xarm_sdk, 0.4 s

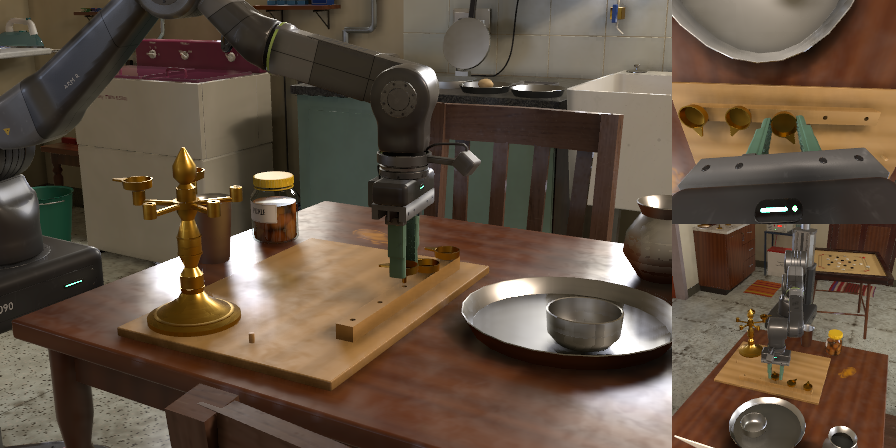R 738 153 814, 0 0 -100, 17 -99 0, 34. Base. Camera 1293 -809 1181, -55 79 -27, 83 56 -2
arm.set_servo_cartesian([737.9, 152.6, 813.9, 179.8, 0.0, 9.6])
arm.set_gripper_position(266)
base.move(0.0, 0.0, 0.0)

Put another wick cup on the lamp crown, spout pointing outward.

arm.set_servo_cartesian([722.4, 127.0, 888.0, 179.8, 0.0, 32.6])
arm.set_gripper_position(190)
